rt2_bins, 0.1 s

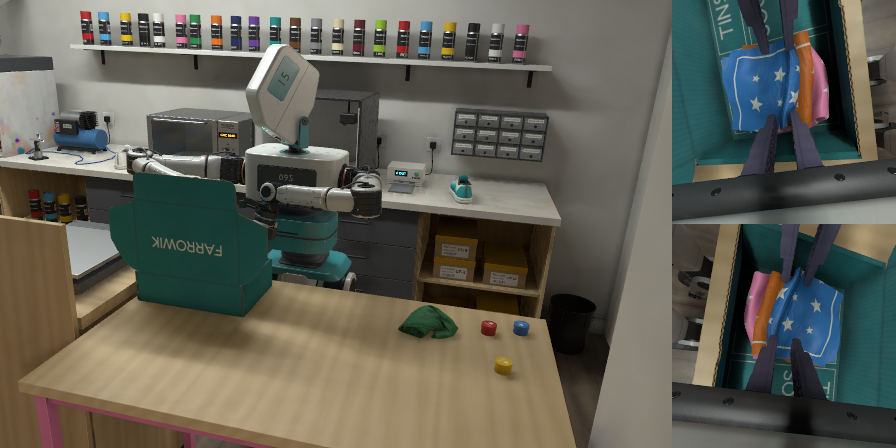R 353 -148 76, 20 41 -89, 97 2 22, 20. L 357 -39 75, 22 -22 -95, -97 -2 -22, 20. Base. Camera 1747 619 747, -91 -25 -32, -28 96 4

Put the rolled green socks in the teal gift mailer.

0 127 126 134 128 131 128 208 126 129 134 128 130 128 209 128 128 128
